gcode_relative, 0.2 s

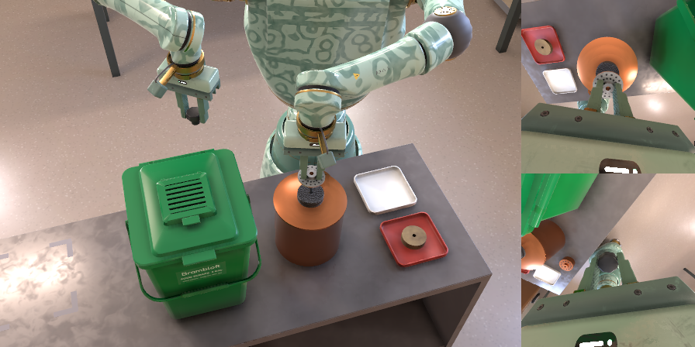R 424 -269 274, 0 1 -100, -31 -95 -1, 32. L 542 -27 243, 0 -1 -100, 0 -100 1, 19. Base. Camera 1278 -61 1131, -63 -6 -77, -6 100 -2

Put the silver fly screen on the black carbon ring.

T1 G91 G1 X0.0 Y0.0 Z0.0 A0.0 B0.0 C0.0 S22.1
T2 G91 G1 X-0.7 Y-0.1 Z-0.6 A0.0 B0.0 C0.0 S12.8
